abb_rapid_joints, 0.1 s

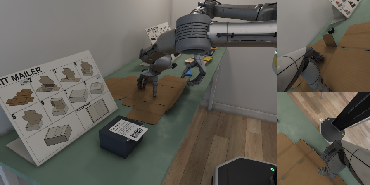R joints 87 39 -88 108 -95 73 82, 500 -30 869, 65 8 -76, -75 -5 -65, 28, tips 15 29 134, 25 75 135, 7 72 136, -11 73 131. L joints 85 38 -100 77 -104 28 -148, 687 18 797, 2 -1 -100, -80 61 -2, 104, tips 9 7 133, 25 -112 135, 6 -114 135, -11 -113 131. Torso joints 660. Base. Camera 405 978 1282, 30 -84 -45, -94 -33 0
T_ROB_R: MoveAbsJ [87.1,38.8,-87.5,108.0,-94.7,72.8,81.9], vmax, fine, tool0;
T_ROB_R: g_MoveTo 28.4;
T_ROB_R: Set_thumb [15.0,28.9,134.0];
T_ROB_R: Set_index [25.4,74.9,135.4];
T_ROB_R: Set_middle [6.6,72.0,135.6];
T_ROB_R: Set_ring [-11.2,73.0,131.3];
T_ROB_L: MoveAbsJ [85.2,37.9,-100.0,77.1,-103.5,28.1,-147.7], vmax, fine, tool0;
T_ROB_L: g_MoveTo 103.7;
T_ROB_L: Set_thumb [9.2,7.2,133.1];
T_ROB_L: Set_index [24.9,-112.5,134.8];
T_ROB_L: Set_middle [6.0,-113.9,135.0];
T_ROB_L: Set_ring [-11.4,-113.2,131.3];
Set_torso [660.4];
Set_base [0.0,0.0,0.0];

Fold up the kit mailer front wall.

T_ROB_R: MoveAbsJ [88.3,37.7,-87.4,102.4,-95.2,74.3,85.9], vmax, fine, tool0;
T_ROB_R: g_MoveTo 23.2;
T_ROB_R: Set_thumb [14.6,29.0,134.0];
T_ROB_R: Set_index [24.4,63.9,133.4];
T_ROB_R: Set_middle [6.6,72.3,135.7];
T_ROB_L: MoveAbsJ [84.1,37.2,-100.2,75.8,-101.3,27.7,-150.7], vmax, fine, tool0;
T_ROB_L: g_MoveTo 103.1;
T_ROB_L: Set_thumb [9.6,6.2,133.4];
T_ROB_L: Set_middle [8.6,-115.0,135.9];
Set_torso [659.4];
